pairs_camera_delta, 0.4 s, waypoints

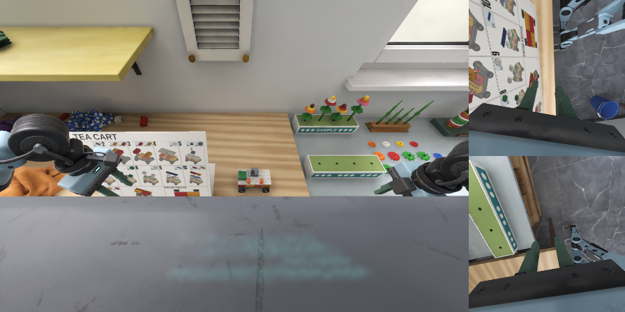R 438 124 457, -1 55 84, 1 84 -55, 30. L -323 96 449, 16 63 76, -28 77 -58, 35. Base. Head 0 57. Camera 623, 0 -55 -84

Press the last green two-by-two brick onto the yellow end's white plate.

R: position x=+0 y=+0 z=+0 | L: position x=-148 y=-9 z=+14 rotation rx=+0.8 ry=+0.7 rz=+2.4 | base forward=+0 left=+0 turn_left=+0.0 | head pan=+0.1 tilt=-0.1
